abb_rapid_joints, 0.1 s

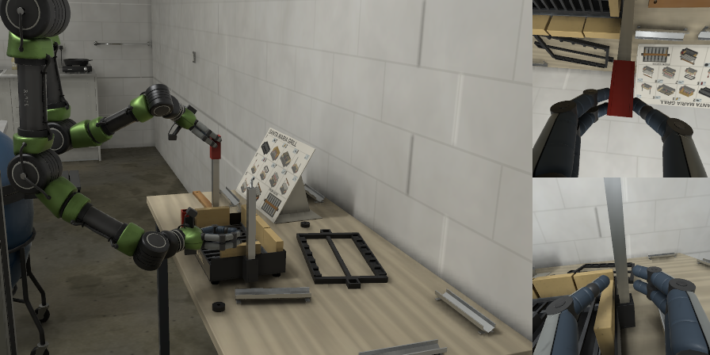R joints 26 -11 74 103 -66 -30, 537 -273 151, 100 -5 0, -5 -100 0, 32, tips 0 -25 145, 12 24 146, -12 24 146. L joints -27 -1 119 -55 -87 -60, 577 119 327, 78 -6 -62, 7 100 -2, 23, tips 0 20 145, 12 -21 146, -12 -20 147. Torso joints 794. Base. Camera 134 -1739 728, 31 91 -26, 95 -31 2
T_ROB_R: MoveAbsJ [25.8,-10.7,73.6,103.3,-65.9,-29.8], vmax, fine, tool0;
T_ROB_R: g_MoveTo 31.5;
T_ROB_R: Set_thumb [0.0,-24.8,145.2];
T_ROB_R: Set_index [11.5,23.7,146.3];
T_ROB_R: Set_middle [-11.5,23.9,146.4];
T_ROB_L: MoveAbsJ [-26.5,-0.9,118.6,-55.0,-87.1,-60.2], vmax, fine, tool0;
T_ROB_L: g_MoveTo 23.5;
T_ROB_L: Set_thumb [0.0,20.0,144.5];
T_ROB_L: Set_index [11.5,-20.8,146.3];
T_ROB_L: Set_middle [-11.5,-20.3,146.7];
Set_torso [794.4];
Set_base [0.0,0.0,0.0];

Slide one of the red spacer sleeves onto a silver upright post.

T_ROB_R: g_MoveTo 31.7;
T_ROB_R: Set_thumb [0.0,-24.9,145.1];
T_ROB_R: Set_index [11.5,23.8,146.2];
T_ROB_R: Set_middle [-11.5,23.6,146.3];
T_ROB_L: MoveAbsJ [-26.6,-2.3,115.1,-55.3,-84.3,-56.1], vmax, fine, tool0;
T_ROB_L: g_MoveTo 8.6;
T_ROB_L: Set_thumb [0.0,-7.2,132.4];
T_ROB_L: Set_index [11.5,3.9,135.5];
T_ROB_L: Set_middle [-11.5,5.5,135.7];
Set_base [0.1,-0.2,0.0];
